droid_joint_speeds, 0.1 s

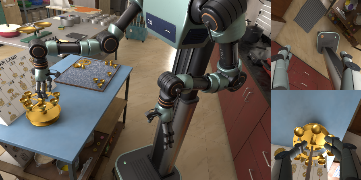R joints 35 -5 59 -5 -94 -61, 597 -201 969, 0 -2 -100, 44 90 -2, 45, tips 0 -32 146, 12 31 147, -12 30 146. L joints -41 0 140 0 -100 89, 203 238 981, 0 0 -100, -1 -100 0, 126, tips 0 75 145, 12 -74 147, -12 -74 147. Torso joints 905. Base. Camera 570 646 1526, -41 -73 -55, -90 43 10

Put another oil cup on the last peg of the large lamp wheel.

[-0.65, 0.51, 1.08, 0.46, -0.39, -0.64, 0.64, 0.000, 0.000, 0.000, 0.000, 0.000, 0.000, 0.000, 0.000, 0.000, 0.00, 0.01, 0.00, 0.01, 0.00, 0.01, 0.00, 0.000, 0.000, 0.000, 0.000, 0.000, 0.000, 0.000, 0.000, 0.000, 0.000, 0.000, 0.000, 0.00]
